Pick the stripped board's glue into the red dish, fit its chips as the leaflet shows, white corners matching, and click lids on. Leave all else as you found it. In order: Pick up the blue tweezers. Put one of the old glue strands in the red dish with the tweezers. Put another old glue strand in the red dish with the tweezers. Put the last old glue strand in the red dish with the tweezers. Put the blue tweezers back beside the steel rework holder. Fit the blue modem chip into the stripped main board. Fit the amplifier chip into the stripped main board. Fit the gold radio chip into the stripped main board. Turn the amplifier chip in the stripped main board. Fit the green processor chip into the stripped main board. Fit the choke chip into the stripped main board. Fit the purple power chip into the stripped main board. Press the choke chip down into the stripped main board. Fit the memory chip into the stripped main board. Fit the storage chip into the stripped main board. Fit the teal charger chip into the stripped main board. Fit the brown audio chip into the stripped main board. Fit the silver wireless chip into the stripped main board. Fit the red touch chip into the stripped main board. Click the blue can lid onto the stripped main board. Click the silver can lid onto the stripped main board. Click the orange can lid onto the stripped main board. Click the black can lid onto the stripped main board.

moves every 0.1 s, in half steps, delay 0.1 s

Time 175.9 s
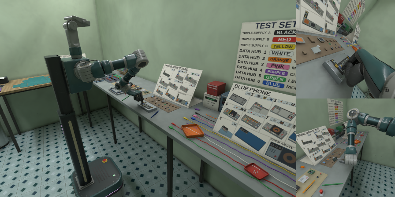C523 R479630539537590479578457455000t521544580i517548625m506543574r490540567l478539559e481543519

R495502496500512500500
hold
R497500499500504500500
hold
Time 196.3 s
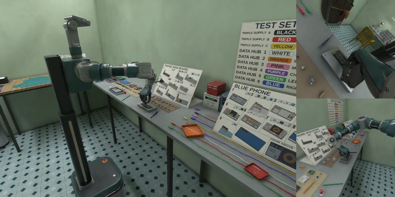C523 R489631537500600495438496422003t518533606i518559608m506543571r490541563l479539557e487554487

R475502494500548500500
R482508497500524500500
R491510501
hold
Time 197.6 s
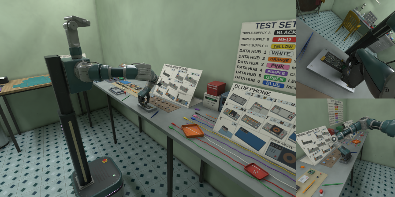C523 R485634536498600496419496441003t518533606i518559608m506543571r490541563l479539557e487556483

Rt500497500i500503499
Ri499504500m500500502r500500501l500500501
Rt500498500r500500502l500500502
Rm500500502
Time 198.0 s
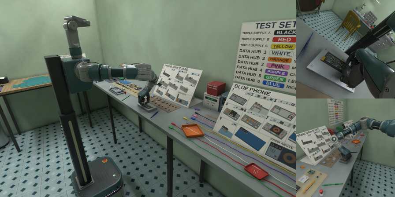C523 R485634536498600496419496441008t518530606i518563608m506543572r491541564l479539558e487556483

Ri500501500m500500502
Rr500499501
R496498500
R495492503
R495486503
R495486503
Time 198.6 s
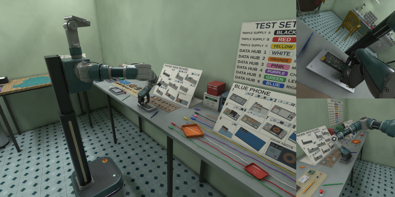C523 R484633536498600497419496441009t518530606i518564608m506543574r491540566l479539559e487555483

hold
hold
hold
R504498500499486498500t500505500i501495500
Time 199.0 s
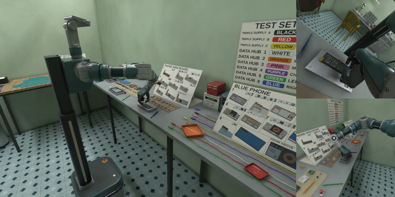C523 R484631536498600497419496441009t518530606i518564608m506543574r491540566l479539559e487555483

R513496499499468498500
R518496498500450500500i500495500
R520498497500442500500i500495500
R521500496499436498500t500501500
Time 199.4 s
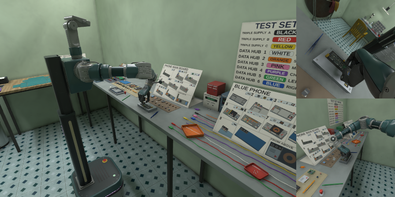C523 R488631536499600496440496420002t518534606i518559608m506543574r491540566l479539559e487554487

R522500498499436498500t500501500
R521500496499436498500t500502500
R521500496500436500500t500499500i500498499e500484507
R523500495500436500500t500501499m500500498r499500498l500500499e499480503
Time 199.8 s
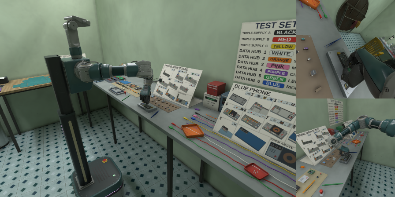C523 R493631535502600496481496402000t518536606i519556608m506543574r491540566l479539559e487552489

R523500495499436498500t500499500i500500499m500501500r499500500l500500501
R521500496499436498500t500502499i500499499m500501499r500500499l500500499
R523500495501436497500m500500498r500501498l500500498
R523500495502436499500m500500497r500500497
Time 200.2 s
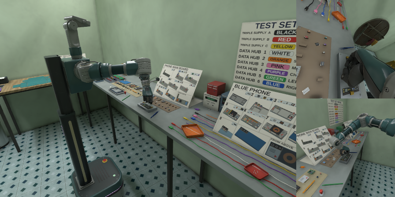C523 R498632534504600497526496404000t518536605i519555607m506544573r490540564l479539558e487549488

R523500495500436500500i500499500m500500497r500500497l500500497
R522500498500436500500t500501501i500502501m500500503r500500503l500500502
R522500498499436498500t500501500i500500501m500500503r500500503
R522500498502434499500t500501501i500502501r500500502l500500502
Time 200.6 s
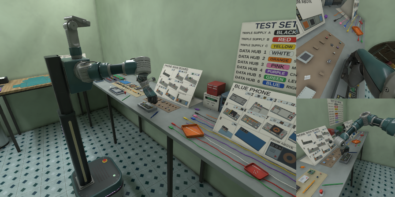C523 R504632533505600499566495425000t518538606i519555608m507543573r490540565l478539558e486546481

R523502495502434499500t500500501m500500501r500500501l501500501e490504435
R523500495502436499500e487518426
R524502497502436499500e483520423
R525500499502436499500e478514424
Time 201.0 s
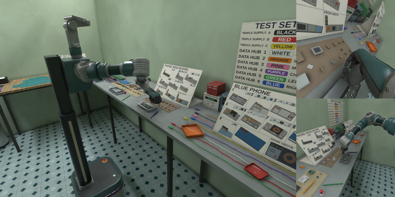C523 R509632532506600501592495462000t518537607i519556608m507543574r490540566l479539559e484548467

R524500497502436499500e474516424
R524500497502436499500e470518422
R524500497502436499500e469516432
R525500499502436499500e468518433
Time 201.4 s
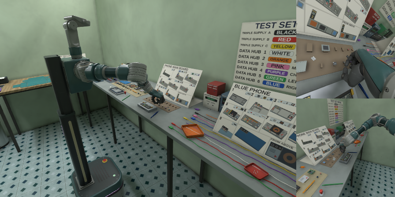C523 R514632532505600503600495506000t518537607i519556608m507543574r490540566l479539559e478550453

R525500499502436499500e468516442
R527502497502438499500e473510453
R525506499503444501500e482512467
R518512498503464501500
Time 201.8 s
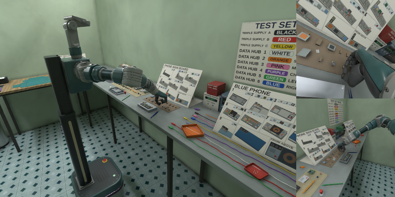C523 R519633531504600504590494543000t518537607i519556608m507543574r490540566l479539559e474552446

R509516499
R501512502
R498504501
R497498499500500500500
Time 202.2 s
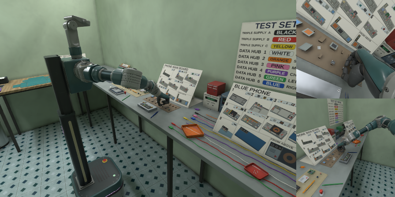C523 R521636531503600506585494553000t518537607i519556608m507543574r490540566l479539559e473554444

hold
hold
hold
R497504502
R495508503500498500500
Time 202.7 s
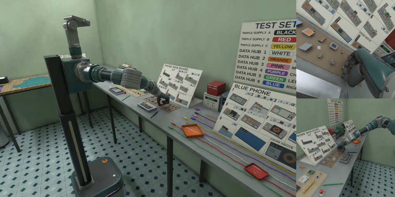C523 R521636531503600506585494553000t518537607i519556608m507543574r490540566l479539559e473554444

R495512503500496500500
R497510502
hold
hold
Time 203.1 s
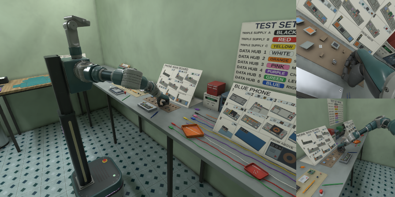C523 R521638532503600506584494555000t518538606i519556608m507543574r490540566l479539559e474554445

R497504499
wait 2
R498504501t500501500i500498500
Rt500504500i500495500
hold
Rt500499500i499500500
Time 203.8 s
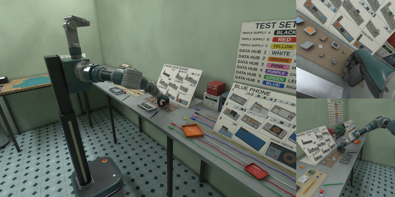C523 R521638532503600506584494555000t517539606i519555608m507543574r490540566l479539559e474555445

Rt501502498i501498498m500500498r500500499l500500499
Rm500500497r500500497l500500497
Rm500500497
Rm500500497r500500497
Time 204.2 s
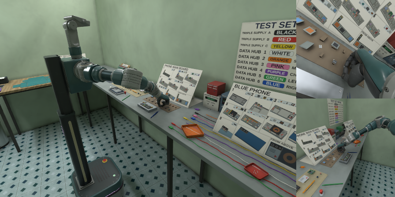C523 R521638532503600506584494555000t518538605i519555607m507543572r490540564l479539558e474555445

Rm500500497r500500497l500500498
hold
Rm500500497r500501498l500501498
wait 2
R496496500t500502500i500498500r500501499
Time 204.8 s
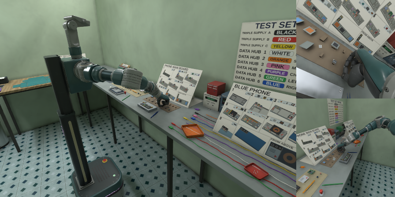C523 R521638532503600506584494555000t518538605i519555607m507543567r490541560l478540554e474555445

R496488500
R497480502t500501500i500499500m500500501r500500501
R497476502m500500502l501500501
hold
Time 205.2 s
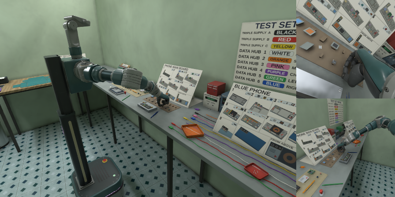C523 R521636532503600506584495555000t518538606i519555608m507543567r490542560l478540554e473554444

Rm500500502r500500501l500500502
R498498501r500500501
hold
Rm500500501r500500501l500499501
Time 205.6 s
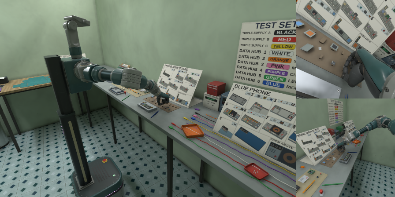C523 R521634532503600506584495555000t518538606i519555608m507543569r490541562l478540556e473554444

R497492499
R494482499
R476478499
R443482500
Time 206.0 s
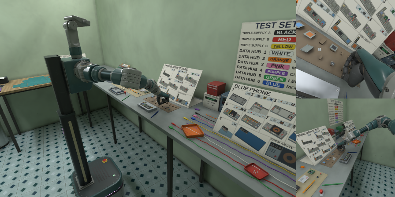C523 R520632532503600506584494554000t518538606i519555608m507543570r490541562l478539557e472553442

R415490499499502498500
R396496496497504499500
R392500497497504499500
R400498499497504499500
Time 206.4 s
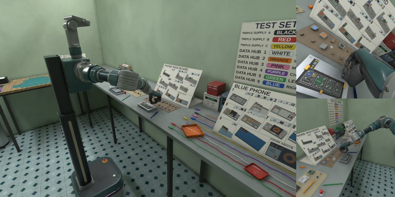C523 R501631531504600505585494553000t518538606i519555608m507543570r490541562l478539557e469555438

R417500500m500500501
R439502500498502501500e503498501
R460506499
R479508501
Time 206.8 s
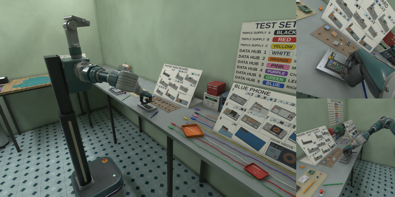C523 R488631531504600504586494551000t518538606i519555608m507543571r490541562l478539557e469555438

R490510499
hold
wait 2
R496502500
R496506500502500499500
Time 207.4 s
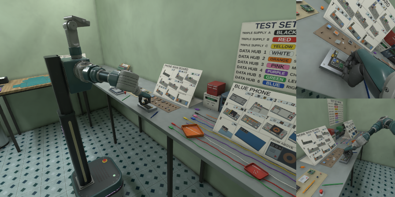C523 R487632531504600504586495551000t518538606i519555608m507543571r490541562l478539557e469555438

hold
R497502499
hold
Rt500499500i500501500
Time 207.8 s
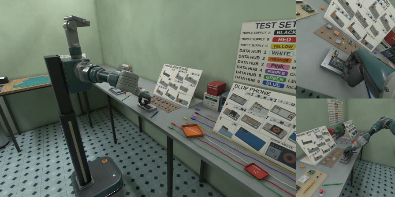C523 R487633531504600504586494551000t518539606i519555608m507543571r490541562l478539557e469556438

Rt500498500
Rt500497501i500502500
Rt500496501i500503500
Rt500496501
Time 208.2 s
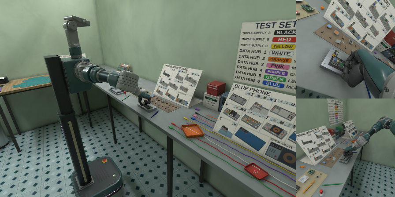C523 R487633531504600504586494551000t518538605i519556608m507543571r490541562l478539557e469556438

Rt500496501
Rt500496501
hold
R497498499
R499492498
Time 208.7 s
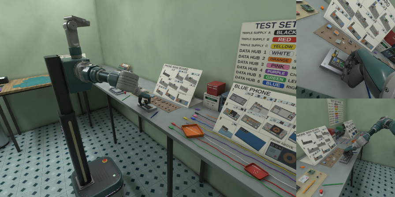C523 R487633531504600504586494551002t518534605i519558608m507543571r490541562l478539557e469556438

R499486498
R499488498t500501501i500501500m500500501r500500501l500500501
Rt500502500i499501500m500500502r500500502l500500502
Ri499501500m500500502
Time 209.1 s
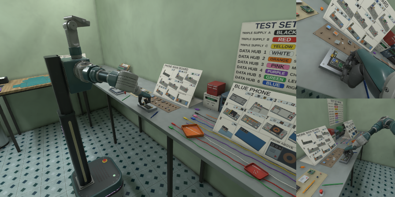C523 R487631530504600504586494551003t518533607i519559608m507543571r490541563l478539557e468555437

Rm500500502r500500502
Rl501500501
R503498501i500499500r500499502
R512496497t500502499i500497499m500500499r500499499l501500499
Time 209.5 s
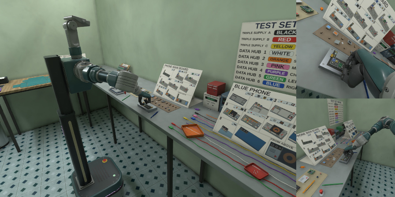C523 R487631530504600504586494551002t518535606i518559608m507543574r490541565l479539559e468555437

R535496495t499500500i500499500m499500501r500499501l500500501
R560500491500498500500t500502499i500498499m500500499r500500499l500500499
R585502485500496500500t500501501i500500501m500500501r500500501l500500501
R600504482502494499500t500501500i500499500
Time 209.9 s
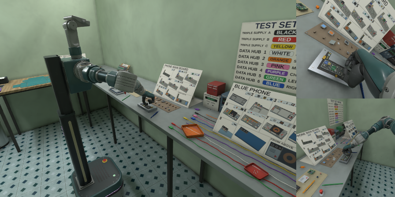C523 R499632528504600504585495553000t517536606i518558607m507543573r490540565l479539559e467555436

R604504482502494499500i500498499m500500498r500500498l500500498
R604504482502496499500i500500499m500501501r500500501l500500501
R592504485502496499500i500501500l500500501
R573504488t500500501i500501501l500500501
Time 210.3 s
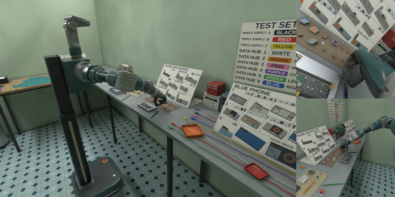C523 R520633525503600505583494556000t517536606i518557607m507544574r491540566l479539560e468554437

R547508492500498500500e514494515
R523516495e513496513
R506516499e507500507
Re501504502
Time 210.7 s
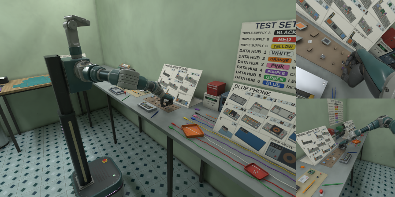C523 R527635523503600505582495557000t518536607i519558608m507544574r490540566l479539559e470553440

R496500500
hold
hold
hold
R495502503
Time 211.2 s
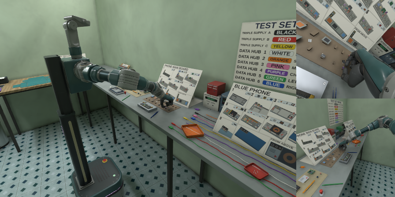C523 R527636523503600505582495556000t518536607i519558608m507544574r490540566l479539559e470554440

R493502504
R493506504
R497508502
R498508501
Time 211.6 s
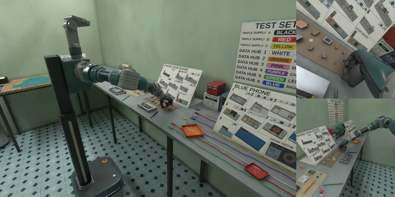C523 R526637524503600505582495556000t518536607i519558608m507544574r490540566l479539559e471554440

R498506501
hold
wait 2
R497504499t500499500
hold
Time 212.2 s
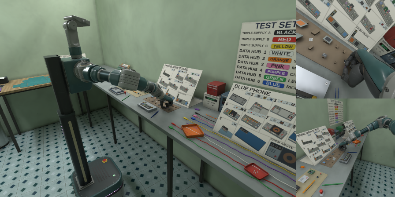C523 R526638524503600506582494556000t517537606i519558608m507544574r490540566l479539559e471554441

R498504501
Rt500501501i500497500
Rt500503501i500496501
Rt500500501i500498501
Rt500501499i500499499m500500499r500500499
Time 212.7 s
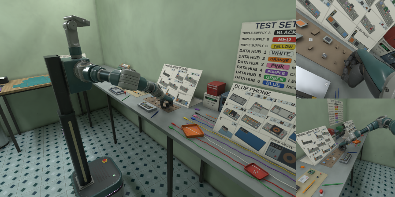C523 R526638524503600506582494556000t517536606i518556608m507544574r490540566l479539559e471554441

Rt501502498i501498498m500500497r500500497l500500497
Rt501504498i501497498l501500497
Rm500500497r500500497
Ri500497499m500500497r500500497l501501498
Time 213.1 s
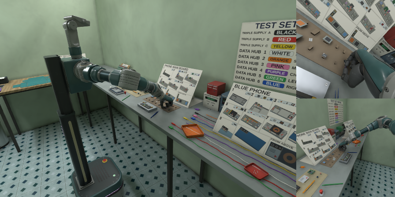C523 R527638524503600506582494556000t517536605i519556608m507544572r491540564l479539557e471554441

hold
Rm500500497r499500497l500500498
hold
Rt501503499m500500497r500501498l500501498
R496500498m500500499l500501499
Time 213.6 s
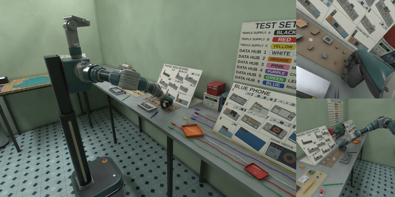C523 R526638524503600506582494556000t517536606i519556608m507544568r490540560l479540554e471554441

R494494499t501502500
R496486500500498500500i500498499m500500501r500501501l500500501
R497476502m500500502l500499502
R497478499t500502499r499500502
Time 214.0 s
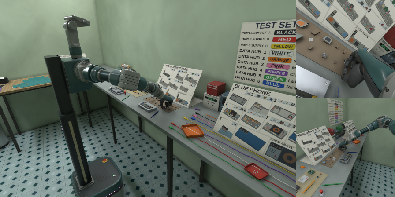C523 R526636524503600505582495557000t518536606i519556608m507544567r490541560l479541554e470554440

R497488499m500500502
hold
Rr500500501l501500501
Ri500499500m500500501
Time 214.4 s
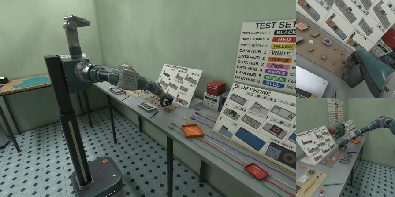C523 R526634524503600506582494557000t518536606i519556608m507544569r490541561l478540556e470554439

R496496500
R494486501r500500501
R486478504
R455480511
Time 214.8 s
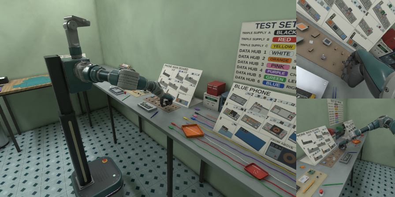C523 R526633524503600505582494557000t518536606i518556608m507544570r490541562l479540556e469553438

R422488518
R396496522499502498500
R388498525
R391500526e503502501
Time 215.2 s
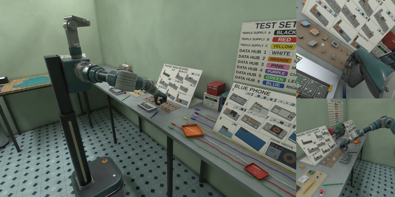C523 R510631528504600505582494556000t518536606i518556608m507544570r490541563l479540556e467555436

R402500524498500501500e507498507
R422500518
R442502513
R467508507
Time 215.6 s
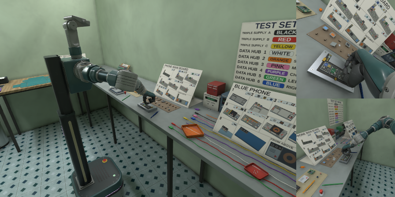C523 R494631532504600505582494556000t518536606i518556608m507544570r490541563l479540556e468554437

R483512503
R494508501
R497502502
hold
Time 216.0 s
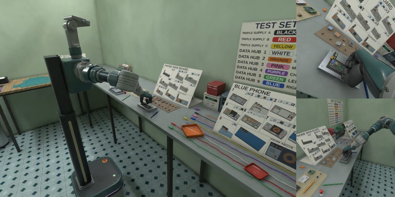C523 R489633533503600505582495556000t518536606i518556608m507544570r490541563l479540556e469555439

hold
Ri500498499m499500501
R497500499
R497502499499502498500
hold
R497502502
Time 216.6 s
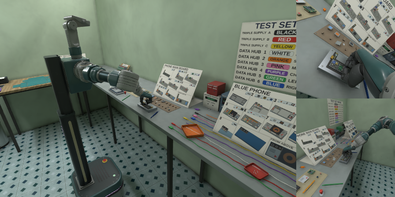C523 R490633532504600504583494556000t518536606i518556608m506544571r490541563l479540556e469555439

Rt500501500i500499500
Rt499500500i500499500
Rt500499500i500501500
Rt500498500i500502500
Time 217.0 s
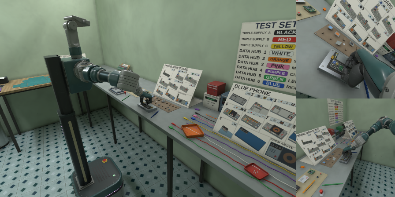C523 R489633533504600504583494556000t517536606i518556609m506544571r490541563l479540556e470555439

Rt501497500i500504500
Rt500497500i499504500m500500502r500500502l500500502
Ri499503499
Rm500500502
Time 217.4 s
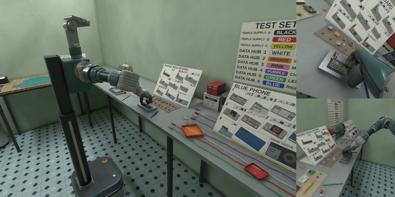C523 R489633533504600504583494556004t518533606i518561608m506544572r490541564l479540558e470555439

Rr500499501
hold
R497494499
R498488497
R500486496m500500501l500499501
R499490498r500500501
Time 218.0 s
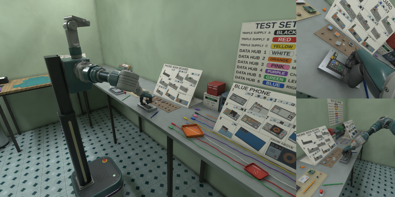C523 R490632532504600504583494556005t518533606i518561608m506544573r490540565l479540558e469555438

hold
hold
hold
R497494499501510497500
